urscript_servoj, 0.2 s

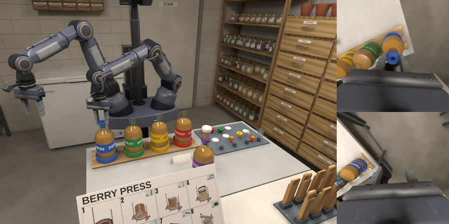R joints -18 9 -75 91 -2 70 -26, 279 -541 1031, 0 0 -100, -49 -87 0, 60. L joints -56 63 8 62 -18 74 40, 338 -262 966, 1 0 -100, -48 -88 0, 36. Torso joints 493. Base. Camera 1269 -271 1447, -84 32 -43, 34 94 2
servoj([-0.3067, 0.1652, -1.3076, 1.5880, -0.0392, 1.2204, -0.4484]) # right
rq_move(115) # right
servoj([-0.9824, 1.0977, 0.1408, 1.0799, -0.3063, 1.2889, 0.6936]) # left
rq_move(172) # left
set_torso([0.493])
set_base([0.000, 0.000, 0.0000])

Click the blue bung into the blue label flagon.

servoj([-0.3112, 0.1627, -1.3090, 1.5831, -0.0422, 1.2268, -0.4455]) # right
servoj([-0.9811, 1.1027, 0.1400, 1.0822, -0.3041, 1.2903, 0.6925]) # left
rq_move(195) # left
set_torso([0.491])
set_base([0.000, 0.000, -0.0002])
